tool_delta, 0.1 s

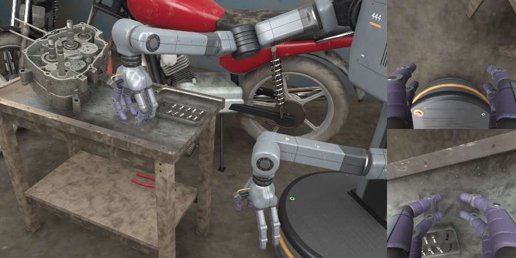R -175 569 1013, 0 100 0, -80 0 60, 37, tips 22 -28 176, 22 28 176, -22 29 176, -22 -28 176. L 220 872 857, 0 100 0, -33 0 94, 151, tips 22 88 176, 22 -88 176, -22 -88 176, -22 88 176. Camera 1248, 1 52 86, 100 -2 0

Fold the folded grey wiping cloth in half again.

R500500504500500500499t500502500i500498500m500497500r500502500 L500500500
